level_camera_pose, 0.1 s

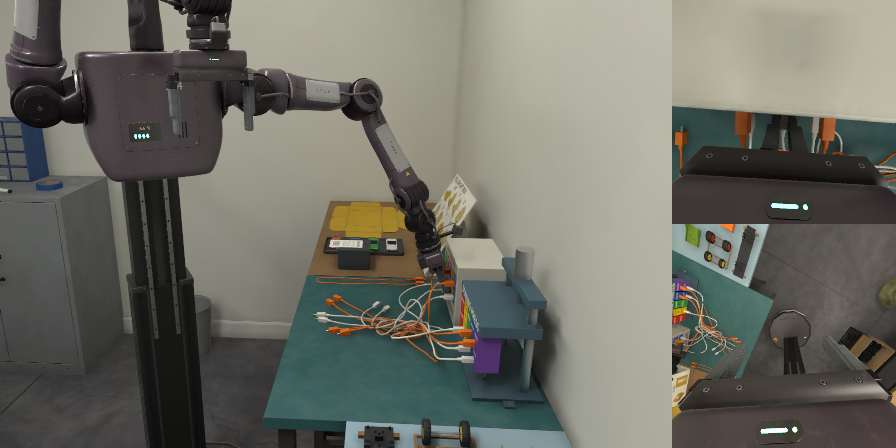R -204 114 935, 0 100 0, -89 0 -45, 110. L 310 620 1428, 38 92 -3, -7 0 -100, 11. Base. Camera 706, 0 29 96, 100 0 0
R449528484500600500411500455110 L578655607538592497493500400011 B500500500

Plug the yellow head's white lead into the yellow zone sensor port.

R450529484500600500411500455110 L580655607541591497493500400000
